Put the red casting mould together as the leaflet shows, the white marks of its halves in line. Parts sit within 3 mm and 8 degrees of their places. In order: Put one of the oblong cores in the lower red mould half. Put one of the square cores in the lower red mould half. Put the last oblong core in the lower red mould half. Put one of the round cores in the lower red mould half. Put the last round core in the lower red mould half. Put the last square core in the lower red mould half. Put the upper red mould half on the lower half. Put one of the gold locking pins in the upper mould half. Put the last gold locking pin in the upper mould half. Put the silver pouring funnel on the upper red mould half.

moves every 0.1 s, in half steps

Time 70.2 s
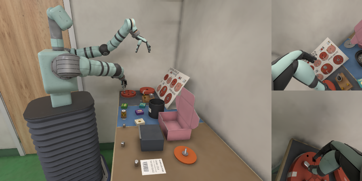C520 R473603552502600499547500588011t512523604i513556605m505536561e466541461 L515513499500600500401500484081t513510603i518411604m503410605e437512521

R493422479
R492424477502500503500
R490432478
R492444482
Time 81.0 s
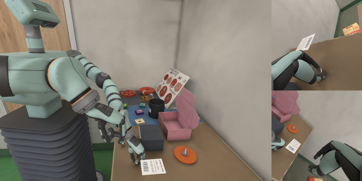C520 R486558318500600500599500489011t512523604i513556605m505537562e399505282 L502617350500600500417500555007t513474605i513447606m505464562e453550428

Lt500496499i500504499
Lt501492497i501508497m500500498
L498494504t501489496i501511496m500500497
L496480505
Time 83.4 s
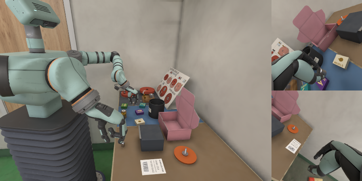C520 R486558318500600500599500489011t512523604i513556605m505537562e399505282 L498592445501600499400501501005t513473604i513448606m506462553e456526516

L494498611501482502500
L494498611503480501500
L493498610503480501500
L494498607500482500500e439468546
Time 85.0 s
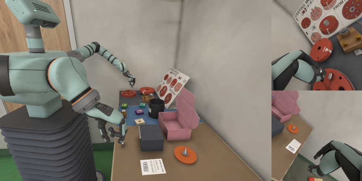C520 R486558318500600500599500489011t512523604i513556605m505537562e399505282 L493594543500600500415500447005t513473604i513448606m506462553e413508543

L495540576502490499500
L495548551
L498550524
L498542508
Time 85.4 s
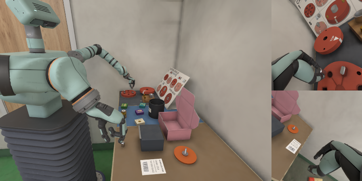C520 R486558318500600500599500489011t512523604i513556605m505537562e399505282 L493605555500600500417500444005t513473604i513448606m506462553e416514543

L497530502
L496514498
L498500497500498500500
L499496498
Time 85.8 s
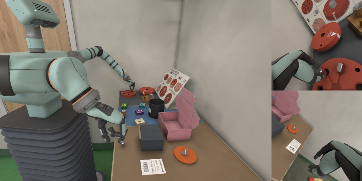C520 R486558318500600500599500489011t512523604i513556605m505537562e399505282 L493609555500600500418500443005t513473604i513448606m506462553e418516543

hold
Lt502489497i501512496
L500496496502502499500
L502498495503504498500
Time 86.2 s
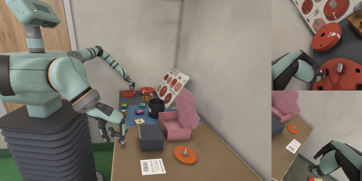C520 R486558318500600500599500489011t512523604i513556605m505537562e399505282 L493609555501600501418501443005t514473605i513448605m506462553e418516543

L502498496503506498500
L501498497502506496500e508500498
L499500498
L499502498
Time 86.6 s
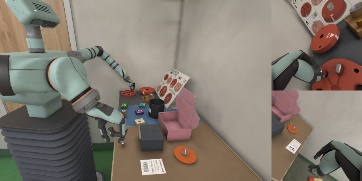C520 R486558318500600500599500489011t512523604i513556605m505537562e399505282 L494610555503600503416503447005t514473605i513448605m506462553e419516542

L497506499
L497506499
L497504499
L497504499
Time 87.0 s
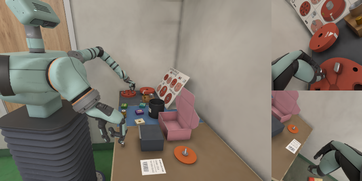C520 R486558318500600500599500489011t512523604i513556605m505537562e399505282 L494612555502600503416503446005t514473605i513448605m506462553e419518542

L499506498
L499506498
L497502499
hold
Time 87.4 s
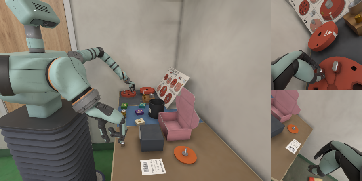C520 R486558318500600500599500489011t512523604i513556605m505537562e399505282 L494614555502600502416503446005t514473605i513448605m506462553e420519542

hold
Lt500492498i501509497
L498496501t500497499i500503499
Lt500501500i500499500
L499496498t500501500i500499500
R497496499 Lt500502500i500498500
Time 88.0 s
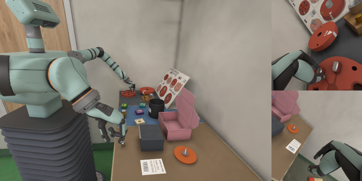C520 R486558318500600500599500489011t512523604i513556605m505537562e399505282 L494614555502600503416503446007t514474605i513447606m506462553e420519542

L497496499t500502500i500498500
Lt500506500i500495500m500500501
Lm500500502
L499496498m500502506
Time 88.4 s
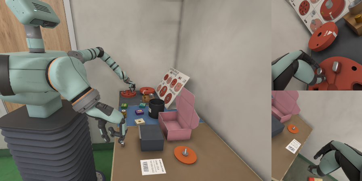C520 R486558318500600500599500489011t512523604i513556605m505537562e399505282 L494613555502600502416503446012t513478605i513443606m506462553e420519542

L498496497m500501507
Lt499500500m500501506
Lm500500504
hold
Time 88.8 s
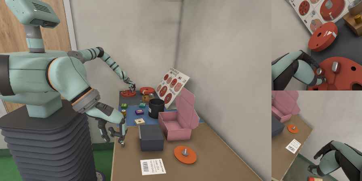C520 R486558318500600500599500489011t512523604i513556605m505537562e399505282 L494613554502600503416503446015t513480605i513441606m506464561e420518542

hold
L497482499t500501500i500499500m499499501
L498466497
L498452480500502500500
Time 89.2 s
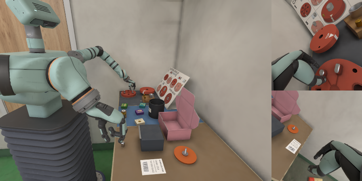C520 R486558318500600500599500489011t512523604i513556605m505537562e399505282 L494609554502600503416504447016t512481605i513440606m505463562e418516542

L494444462500506500500
L492454433500514500500
L490470409500520500500
L490482397498524501500
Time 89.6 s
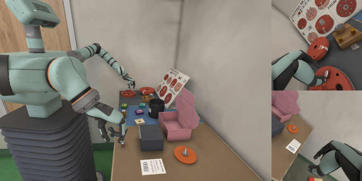C520 R485558318500600500599500489011t512523604i513556605m505537562e399505282 L492600537503600503410504457017t512481605i513440606m505463562e414511543

L491492395498526501500
L490496393498526501500
L490498393498526501500
L490498393498526501500
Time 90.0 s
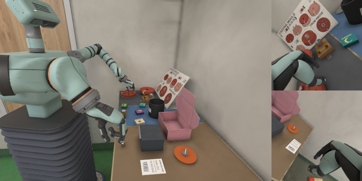C520 R486558318500600500599500489011t512523604i513556605m505537562e399505282 L491600513503600502403503476017t512481605i513440606m505463562e417512542

L488498394498524501500
L488498394498526501500e542516485
L490496393498526501500e547520482
L491496395498526501500e550526479
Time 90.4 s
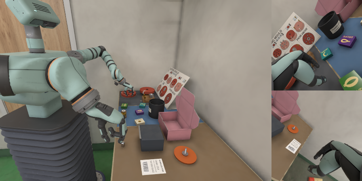C520 R486558318500600500599500489011t512523604i513556605m505537562e399505282 L489600490502600501400502495017t512481605i513440606m505463562e425516540

L489498396498526501500
L488498394500526500500
L490498393500526500500
L491498395498526501500
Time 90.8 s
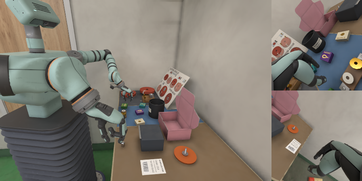C520 R486558318500600500599500489011t512523604i513556605m505537562e399505282 L487600469502600501401502513017t512481605i513440606m505463562e438523534

L489496396498526501500
L489496396498524501500e563526444
L489498396501524502500
L491500395500526500500
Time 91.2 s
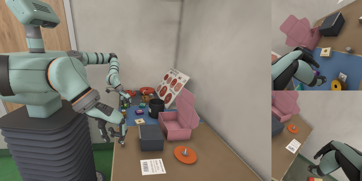C520 R486558318500600500599500489011t512523604i513556605m505537562e399505282 L485600445501600501405500532017t512481605i513440606m505463562e452530521

L489504396498526501500
L490512405498522501500
L490522418498520501500e534530435
L493530439498514501500e523528448
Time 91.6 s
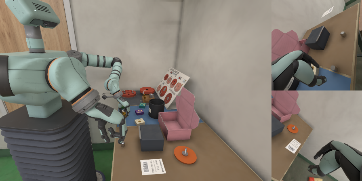C520 R486558318500600500599500489011t512523604i513556605m505537562e399505282 L483605422500600501413500549017t512481605i513440606m505463562e462537506

L494534462499506498500e512530461
L496532481499502498500
L497524495
L497512499
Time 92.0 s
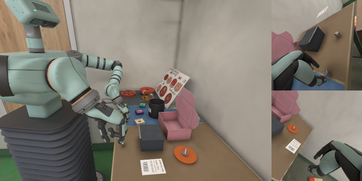C520 R485558318500600500599500489011t512523604i513556605m505537562e399505282 L483611417500600500414500551017t512481605i513440606m505463562e463542500

L498502501
hold
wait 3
L498498504
L498498505
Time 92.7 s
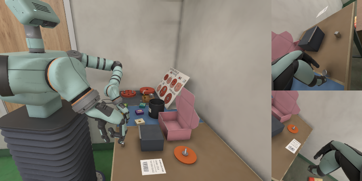C520 R486558318500600500599500489011t512523604i513556605m505537562e399505282 L483612417500600500414500551017t512481605i513440606m505463562e463543500

hold
hold
hold
L499500498500496500500
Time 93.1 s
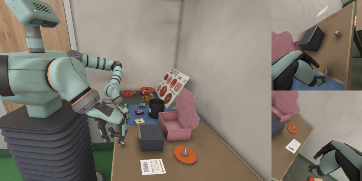C520 R486558318500600500599500489011t512523604i513556605m505537562e399505282 L483612418500600500414500550017t512481605i513440606m505463562e463543500

L500504496500494500500
L500514496500494500500
L500522500500494500500t500496500i500504500
L498520501500496500500t500494500i500507500
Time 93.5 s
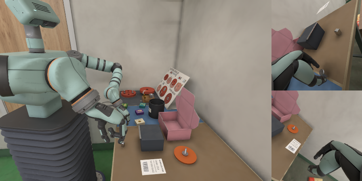C520 R486558318500600500599500489011t512523604i513556605m505537562e399505282 L483616417500600500411500546015t513480605i513441606m505463562e463546498

L497514502t500494500
L499506503t500495500i500507500
Lt500495500i500507500
L498498501t500495500i501507500
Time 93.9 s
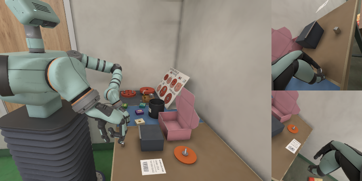C520 R486558318500600500599500489011t512523604i513556605m505537562e399505282 L483617417500600500411500546007t513475605i513448606m505463562e462548498

Lt500496499i500505499
Lt501492497i502508496m500500499
Lt501488496i502512495m501500497
L497496502
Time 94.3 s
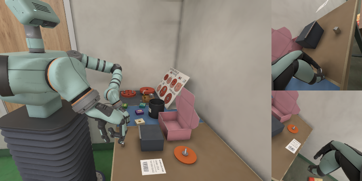C520 R486558318500600500599500489011t512523604i513556605m505537562e399505282 L483618417500600500411500546005t513474605i513449605m505463561e462548498

L498482504
L498466505500498500500m500500497
L499450514500494500500
L500438528500490500500e502456524
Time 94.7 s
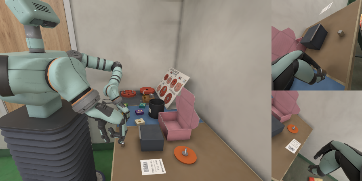C520 R486558318500600500599500489011t512523604i513556605m505537562e399505282 L483609419500600500410500543005t512474605i513449605m506463558e463544500

L499436556500484500500m500500497e491450542
L500444581500478500500e477452561
L500458597500474500500e464458571
L499472604500472500500t502488496m500500498e455464571
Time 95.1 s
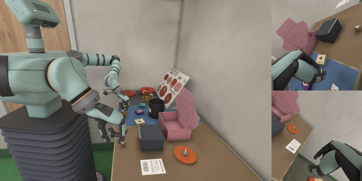C520 R486558318500600500599500489011t512523604i513556605m505537562e399505282 L484599437500600500404500527005t512474605i513449605m506463555e458533513

L501482607500472500500e447470569
L502490609500472500500e442468565
L499494608500470500500
L499496608503472501500
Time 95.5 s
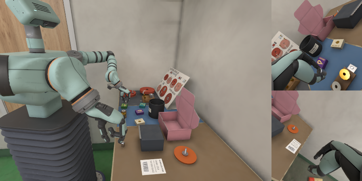C520 R486558318500600500599500489011t512523604i513556605m505537562e399505282 L484597461500600499400500505005t513474604i513449605m506463554e445526528

L501498607503472501500
L500498606500472500500
L500498606500472500500
L501498607502472499500
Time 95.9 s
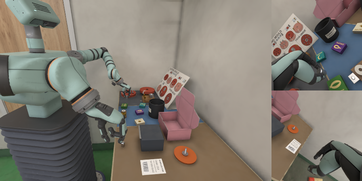C520 R486558318500600500599500489011t512523604i513556605m505537562e399505282 L484597481500600499401500486005t513474604i513449605m506463554e430519538

L501498607502472499500
L498496607500472500500
L498496607500472500500
L500498606503472501500
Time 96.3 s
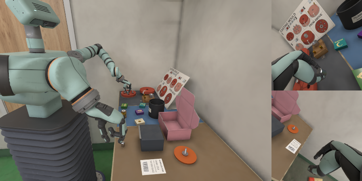C520 R485558318500600500599500489011t512523604i513556605m505537562e399505282 L485597509500600499407500463005t513474604i513449605m506463554e418512542

L500500606503472501500
L501504603502472499500
L500512594502476499500
L500522581500482500500
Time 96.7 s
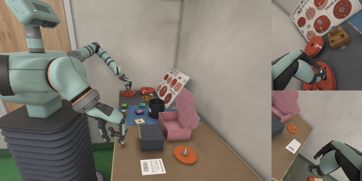C520 R486558318500600500599500489011t512523604i513556605m505537562e399505282 L485600531500600500416500446005t513474604i513449605m506463554e412509543

L498534554500490500500
L498540529502496499500
L497534511
L498524501
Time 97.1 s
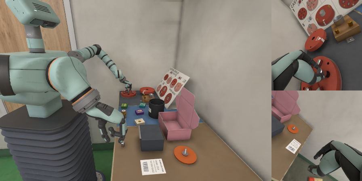C520 R486558318500600500599500489011t512523604i513556605m505537562e399505282 L485608537500600500418500443005t513474604i513449605m506463554e414513543

L499512498
hold
hold
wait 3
L498496497
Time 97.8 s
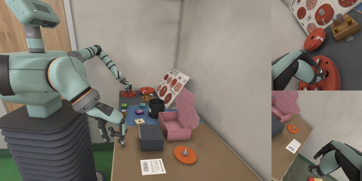C520 R486558318500600500599500489011t512523604i513556605m505537562e399505282 L485610537500600500418500443005t513474604i513449605m506463554e415514543

hold
hold
hold
L497498499502506499500
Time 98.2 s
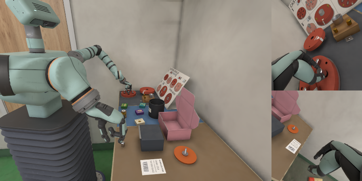C520 R486558318500600500599500489011t512523604i513556605m505537562e399505282 L485610536500600500417500444005t513474604i513449605m506463554e415514543

L499498498503510498500
L497500499
L497504499502502499500e508500498
L497504499
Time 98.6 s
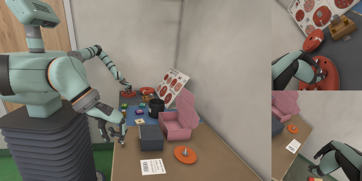C520 R486558318500600500599500489011t512523604i513556605m505537562e399505282 L485611536501600502415502447005t513474604i513449605m506463554e416514543

L499504498
L497506499
L497506499
L499508498
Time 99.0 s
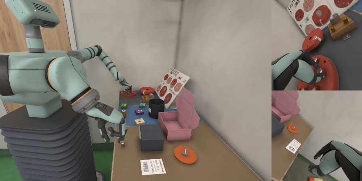C520 R485558318500600500599500489011t512523604i513556605m505537562e399505282 L485612536501600502415502447005t513473604i513449606m506463554e416515543

L499510498
Lt501490497m500499499
hold
hold
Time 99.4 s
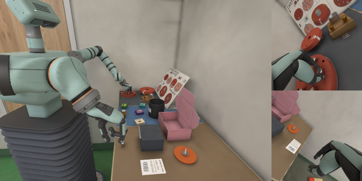C520 R486558318500600500599500489011t512523604i513556605m505537562e399505282 L485614536501600502415502447005t513473604i513449606m506462553e417516543

Lt500492498i501509497
L497494499t500497499i500503499
Lt500501500i500499500
Lt500501500i500499500
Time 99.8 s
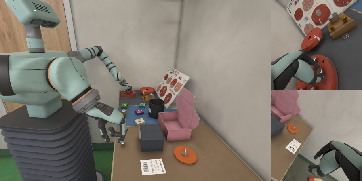C520 R486558318500600500599500489011t512523604i513556605m505537562e399505282 L485613536501600502415502447007t513475604i513447606m506462553e417516543

Lt500502500i500498500
Lt500502500i500498500
Lt500506500i500494500m500500501
Lt500504500m500501504
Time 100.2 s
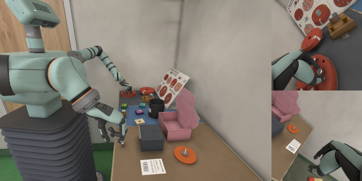C520 R486558318500600500599500489011t512523604i513556605m505537562e399505282 L485613536501600502415502447011t512477604i513445606m506462553e417516543

Li500496500m500502506
Lm500501506
L500494500m500501506
L499482498m500500502
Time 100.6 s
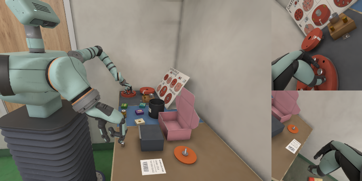C520 R486558318500600500599500489011t512523604i513556605m505537562e399505282 L485613536501600502415502447015t512480604i513441606m506464561e417516543

L498466497m500500502
L497450483500502500500m499500501
L497444463500506500500
L498454435500510500500
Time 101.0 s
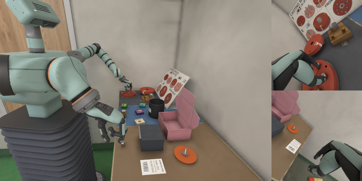C520 R486558318500600500599500489011t512523604i513556605m505537562e399505282 L485604532501600502414502449015t512480604i513441606m505464562e414511543

L498468411498514501500
L500480399498516501500
L498490395498518501500
L498496395498518501500
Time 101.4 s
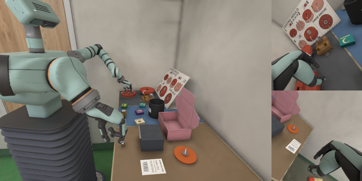C520 R486558318500600500599500489011t512523604i513556605m505537562e399505282 L485599508501600501408501461015t512480604i513441606m505464562e418513542

L498498395500518500500e553528484
Re501496502 L498498395500520500500
L498496395497520499500
L497496396497518499500
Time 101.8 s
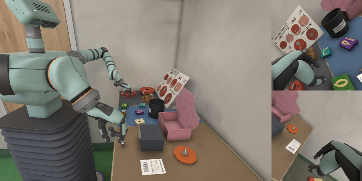C520 R486558318500600500599500489011t512523604i513556605m505537562e399504283 L485599484501600501403502475015t512480604i513441606m505464562e430519538

L497498396498518501500
L498498395498518501500
L498498395500518500500
L497496396500518500500e567532439
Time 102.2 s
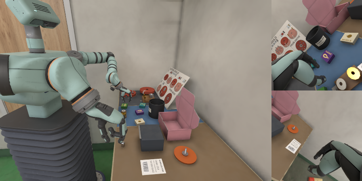C520 R486558318500600500599500489011t512523604i513556605m505537562e399504283 L485599464501600501401501487015t512480604i513441606m505464562e445528528

L497498396498520501500e563528432
L499498397498520501500e558526428
L498496398500518500500e554524426
L498496398499518498500e548522422
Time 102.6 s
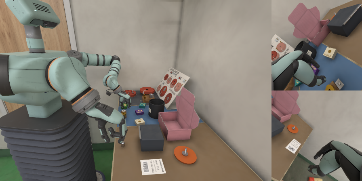C520 R486558318500600500599500489011t512523604i513556605m505537562e399504283 L485599437500600501400500503015t512480604i513441606m505464562e458534512

L497498396497518499500e542520419
L497498396498520501500
L498498398498520501500
L499496397497518499500
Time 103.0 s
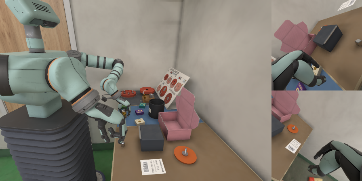C520 R486558318500600500599500489011t512523604i513556605m505537562e399504283 L485599414500600501402500518015t512480604i513441606m505464562e467538493

L498498398497518499500
L499500400498520501500
L499506404498518501500e507510418
L498516411497516499500
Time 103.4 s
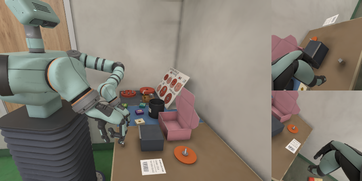C520 R486558318500600500599500489011t512523604i513556605m505537562e399504283 L485601391499600500405499531015t512480604i513441606m505464562e470541474

L499526425499512498500
L500534447499508498500
L500536468497504499500
L499532487
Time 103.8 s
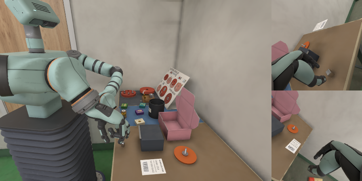C520 R486558318500600500599500489011t512523604i513556605m505537562e399504283 L485608380499600501407499536015t512480604i513441606m505464562e468546462

L498524497
L498512501
hold
hold
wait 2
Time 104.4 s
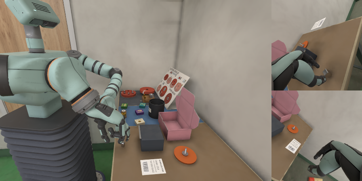C520 R486558318500600500599500489011t512523604i513556605m505537562e399504283 L485612379500600500407500536015t512480604i513441606m505464562e467549461

hold
L498496505
hold
hold
L498498501
